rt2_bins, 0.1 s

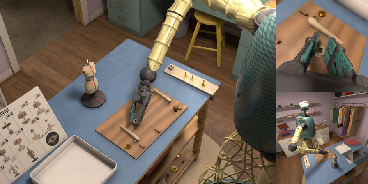R 585 -168 46, 22 71 -67, 96 -29 1, 24. Base. Camera 445 940 1400, 8 -69 -72, -100 -9 -2

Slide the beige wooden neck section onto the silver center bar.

0 128 128 135 128 128 128 255 128 128 128
